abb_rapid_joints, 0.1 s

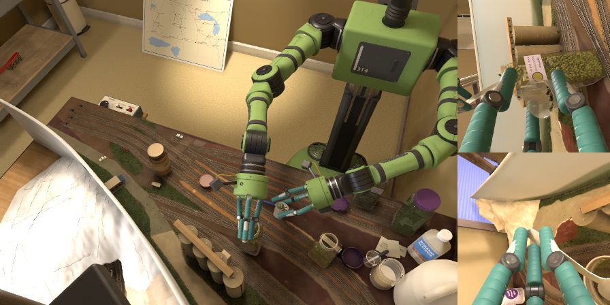R joints 87 22 -66 43 65 -36 -144, 832 -194 264, 89 22 -39, 2 -88 -47, 15. L joints 87 8 -97 58 -60 13 -88, 687 -150 168, 51 -79 -33, -60 -5 -80, 41. Torso joints 797. Camera 1095 -77 1069, -49 -26 -83, -39 92 -6
T_ROB_R: MoveAbsJ [87.2,22.3,-66.0,43.0,65.2,-36.4,-143.5], vmax, fine, tool0;
T_ROB_R: g_MoveTo 15.1;
T_ROB_L: MoveAbsJ [87.3,7.7,-97.3,58.2,-59.7,13.2,-87.7], vmax, fine, tool0;
T_ROB_L: g_MoveTo 41.4;
Set_torso [796.7];

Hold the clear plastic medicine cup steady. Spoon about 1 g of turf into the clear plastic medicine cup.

T_ROB_R: MoveAbsJ [89.3,22.2,-64.6,42.6,65.0,-35.4,-144.2], vmax, fine, tool0;
T_ROB_R: g_MoveTo 12.1;
T_ROB_L: MoveAbsJ [87.3,7.8,-97.2,58.2,-59.7,13.3,-87.8], vmax, fine, tool0;
T_ROB_L: g_MoveTo 39.5;
